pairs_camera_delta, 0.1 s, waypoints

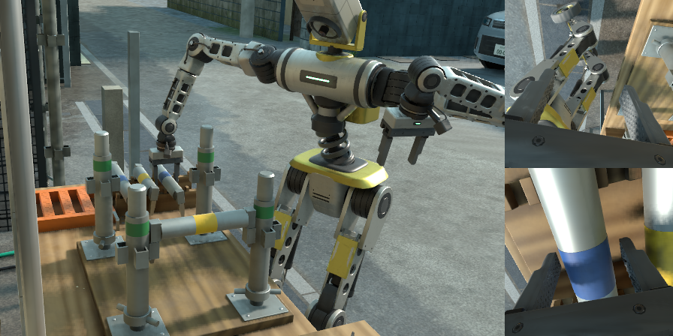R -308 46 1976, -6 93 35, -91 10 -40, 64. L 326 -21 1245, -14 82 56, -95 4 -30, 70. Base. Camera 814, 6 -94 -34

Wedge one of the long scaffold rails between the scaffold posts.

R: position x=+0 y=+0 z=+0 rotation rx=+0.0 ry=+0.5 rz=+0.2 grip=-40 | L: position x=+1 y=+0 z=+1 rotation rx=-0.2 ry=-0.2 rz=+0.1 | base forward=+0 left=+0 turn_left=+0.0
